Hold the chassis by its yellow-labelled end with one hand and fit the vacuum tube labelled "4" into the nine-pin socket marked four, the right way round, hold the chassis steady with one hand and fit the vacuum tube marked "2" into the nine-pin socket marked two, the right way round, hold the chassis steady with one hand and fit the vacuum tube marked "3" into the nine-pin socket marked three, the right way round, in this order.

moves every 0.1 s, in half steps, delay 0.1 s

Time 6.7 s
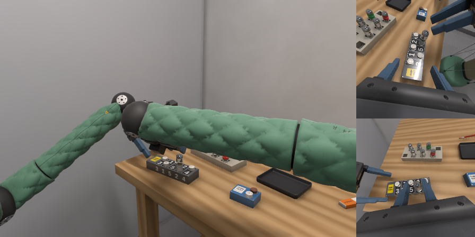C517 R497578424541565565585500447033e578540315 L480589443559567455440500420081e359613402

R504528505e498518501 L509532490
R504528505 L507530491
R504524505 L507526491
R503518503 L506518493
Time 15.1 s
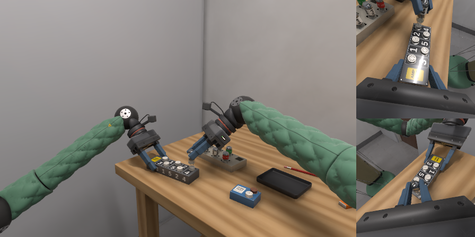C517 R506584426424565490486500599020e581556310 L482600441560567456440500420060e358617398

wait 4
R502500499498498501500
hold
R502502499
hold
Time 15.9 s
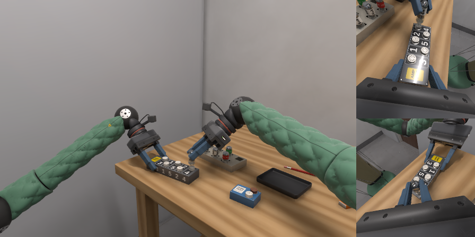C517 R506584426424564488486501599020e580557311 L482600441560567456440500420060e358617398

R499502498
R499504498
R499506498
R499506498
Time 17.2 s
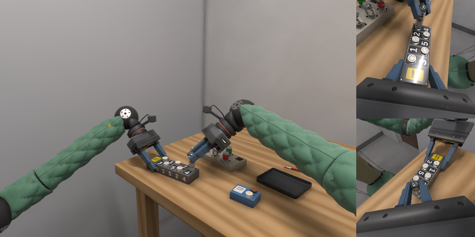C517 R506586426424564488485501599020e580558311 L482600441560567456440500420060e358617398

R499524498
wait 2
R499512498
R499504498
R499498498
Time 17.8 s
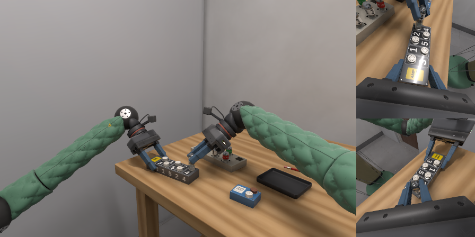C517 R506587426424563488485500599020e580558311 L482600441560567456440500420060e358617398

R499494498
hold
R501492497
hold
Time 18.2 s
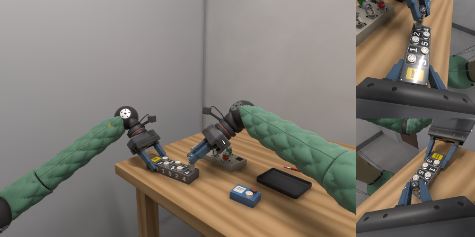C517 R506587426424564488485501599020e580558311 L482600441560567456440500420060e358618398

hold
R499496498501500502513
hold
R499498498
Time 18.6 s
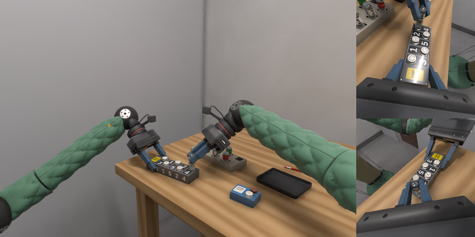C517 R506587426424564488485501599024e580558310 L482600441560566455440500420060e358618398

R501496497
R506482500
R512464502
R517448504e494470513
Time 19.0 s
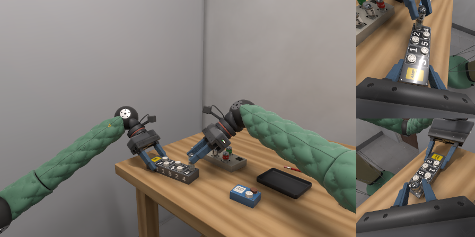C517 R506586426424564488485500599033e580558310 L482600441560566455440500420060e358618398

R518444508500504500500
R517458521501528497500
R511480534500554496500
R511494543500568496500e531492469
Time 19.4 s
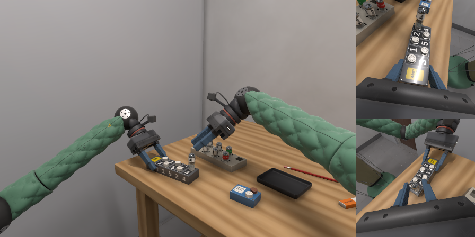C517 R509576429424564495493500600033e582552310 L482600441560566455440500420060e358618398

R511496549500574496500e530480471
R512498551499574496500e524468478
R511500549499572498500e516458487
R513500549499572496500
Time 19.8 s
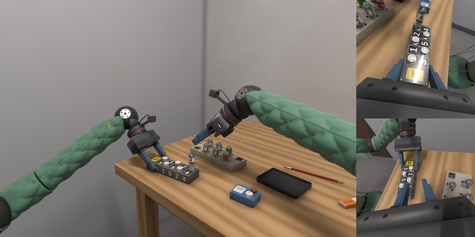C517 R512576439432567531542501591033e589547303 L482600441560566455440500420060e358618398

R514498546499572496500
R514498542499568496500
R515498537499564498500e478408521 L501516497
R516498535497562499500e467414530
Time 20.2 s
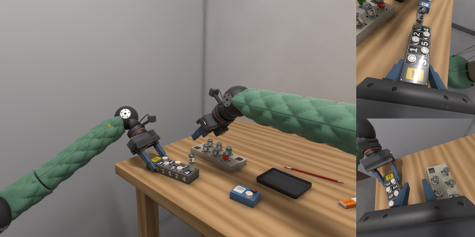C517 R514576449457569558581501559033e590531302 L482600441560566455440500420060e358618398

R515498533497560497500e462458539
R516502535495562498500e459488542
R516502536496568500500
R518498536496570500500
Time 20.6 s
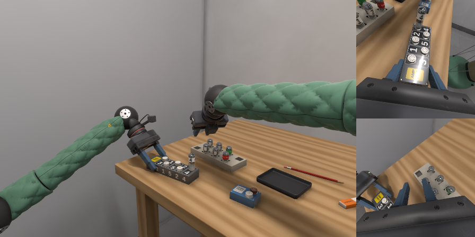C517 R517576456482571568597501525033e584518308 L482600441560566455440500420060e358618398

R518500534496572500500
R519500533496574500500e417492569
R519500531496574500500e409494570
R516496530496574500500e400506574
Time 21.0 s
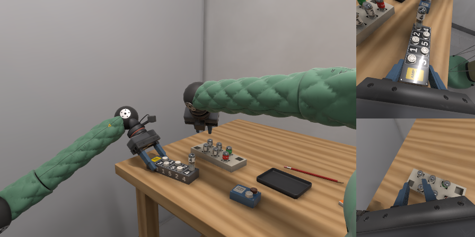C517 R521577465520574565595502469033e571515320 L482600441560566455440500420060e358618398

R513500527496574501500e392516575
R512502525496572501500e385524573
R513506523496566501500e386534566
R511512517497552503500e403540553
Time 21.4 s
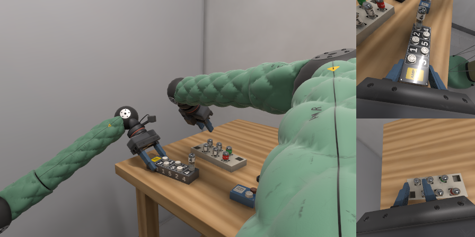C517 R525577472548575545567501426033e551515333 L482600441560566455440500420060e358617398

R507520508498528501500
R507520502500510500500
R506514498 L502516495
R504508499
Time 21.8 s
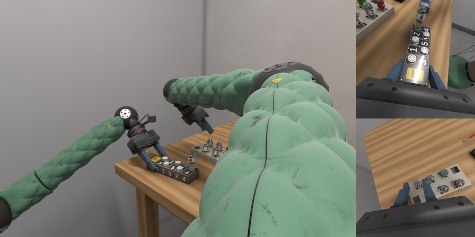C517 R526581475556577531547501412033e540520340 L482600441560566455440500420060e358617398

hold
R499498498 L500516496
hold
hold
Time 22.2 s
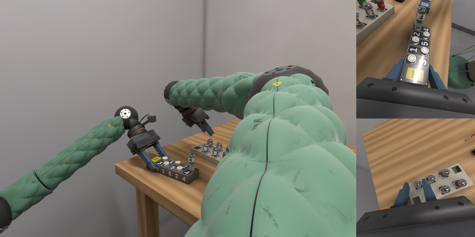C517 R527582475556577531547501412033e540520340 L482600441560566455440500420060e358617398

hold
R504512499498500501500
R506524500497500499500
R506532500
R506530500
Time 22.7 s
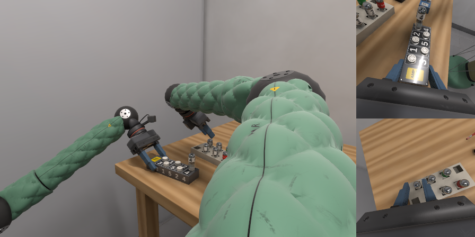C517 R527585475556577530547500412033e539522340 L482600441560566455440500420060e358617398

R508532499
R507530502
R507524502e478524511
R504518500
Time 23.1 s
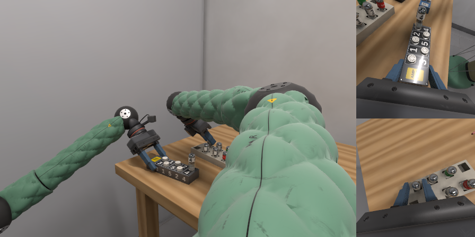C517 R529592476557577530547500412033e539527341 L482600441560566455440500420060e358617398

hold
hold
hold
R501498497500500500467
hold
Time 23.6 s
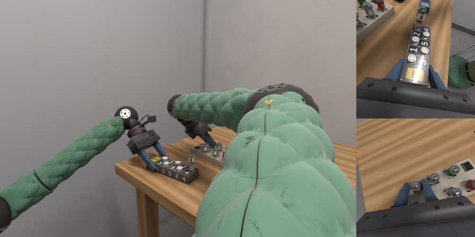C517 R529594476557577530547500412033e538528341 L482600441560566455440500420060e358617398

hold
hold
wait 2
R500482496
R500468496
